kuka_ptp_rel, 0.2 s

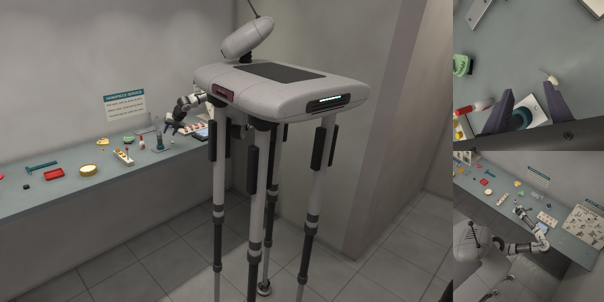R joints 51 107 -91 134 71 -60 -70, 682 153 930, 49 25 -84, -20 -90 -39, 43. Torso joints 601. Base. Camera -812 691 1595, 76 -47 -45, -52 -85 1

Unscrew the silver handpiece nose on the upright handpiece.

PTP_REL {A1 -3.24, A2 1.31, A3 3.92, A4 -3.56, A5 9.38, A6 -5.20, A7 12.62}
